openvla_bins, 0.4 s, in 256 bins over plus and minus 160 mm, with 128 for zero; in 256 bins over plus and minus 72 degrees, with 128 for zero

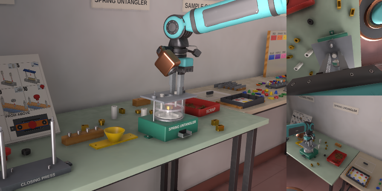R 118 -18 1183, -2 97 23, 67 18 -72, 24. Camera 396, 2 -97 -23

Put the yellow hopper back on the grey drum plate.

94 108 102 127 151 133 55
